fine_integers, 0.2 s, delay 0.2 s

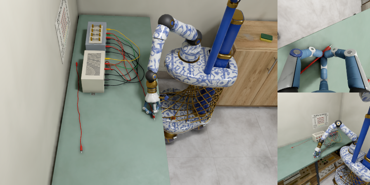R 303 509 10, -15 51 -85, 72 64 26, 6, tips 0 -12 131, 9 5 130, -9 6 130. Base. Camera 438 1528 1397, -2 -65 -76, -100 -6 7
30301,50858,1039,-10341,-25259,-6130,625,0,-1245,13148,874,483,12981,-923,587,13027,0,0,0

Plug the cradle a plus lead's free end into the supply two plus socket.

30555,49924,5688,-10345,-25253,-6134,352,0,-1040,13147,766,478,13081,-870,448,13032,-6,1,0
